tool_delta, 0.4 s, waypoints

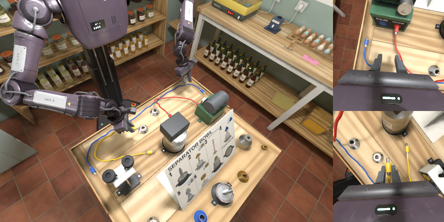R -121 738 377, 39 92 5, 14 0 -99, 16. L 180 734 704, 35 90 -26, -67 4 -74, 36. Base. Camera 867, 6 83 55, 100 -7 0

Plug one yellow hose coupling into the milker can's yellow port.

R504478447489499532484
